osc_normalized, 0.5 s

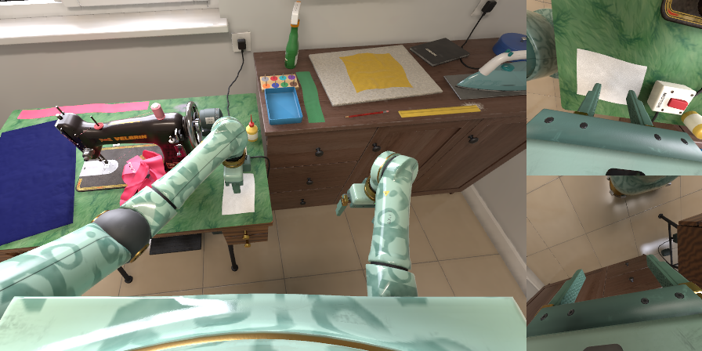R 385 -277 803, 0 0 -100, 0 100 0, 110. L 475 80 816, 0 1 -100, 100 6 0, 46. Base. Head 0 58. Camera 111 0 1435, 53 0 -85, 0 -100 0

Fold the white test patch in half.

[0.000, 0.000, 0.000, 0.000, 0.000, 0.000, -1.00, -0.024, -0.001, -0.042, 0.000, 0.000, 0.000, 0.27, 0.000, 0.000, 0.000, 0.000, 0.000]
